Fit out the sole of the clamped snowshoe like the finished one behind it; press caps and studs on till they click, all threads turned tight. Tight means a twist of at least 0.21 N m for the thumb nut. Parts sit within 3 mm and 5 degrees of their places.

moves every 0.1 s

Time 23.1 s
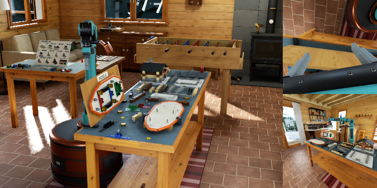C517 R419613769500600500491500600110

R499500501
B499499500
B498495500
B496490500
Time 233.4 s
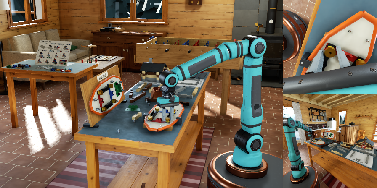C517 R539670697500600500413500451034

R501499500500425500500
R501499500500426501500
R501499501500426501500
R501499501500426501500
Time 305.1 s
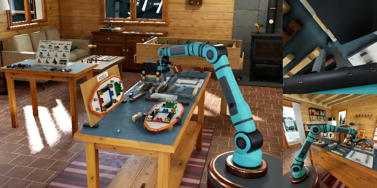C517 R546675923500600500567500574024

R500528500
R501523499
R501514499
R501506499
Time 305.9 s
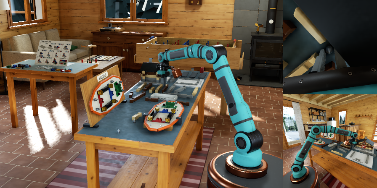C517 R546683923500600500567500574016

hold
R501498500500500500500
hold
hold
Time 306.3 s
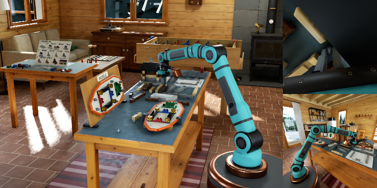C517 R546683923500600500567500574015

hold
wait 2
R500485499
R501471498500498500500
R501456493500492500500
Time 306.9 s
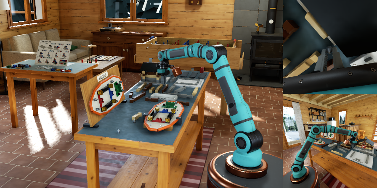C517 R546680923500600500567500575015

R502450486500485500500
R502453475500480500500
R503460463500477500500
R504473448500473500500
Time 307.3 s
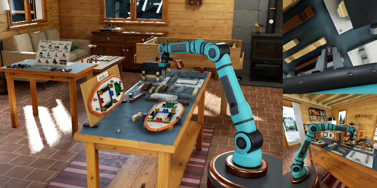C517 R547664915500600500548500588015

R504483436500469500500
R505491424500464500500
R505495417500460500500
R506497413500457500500
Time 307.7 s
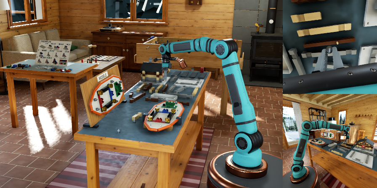C517 R548661891500600500510500600015

R506498412500455500500
R506499411499453500500
R506499411499452500500
R506499411499452500500
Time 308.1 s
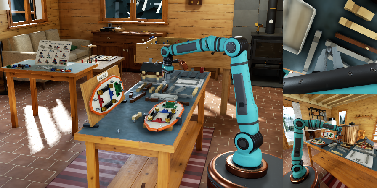C517 R550661863500600500459500591015

R506498411500451500500
R506498411500451500500
R506498412500450500500
R506499412499451500500
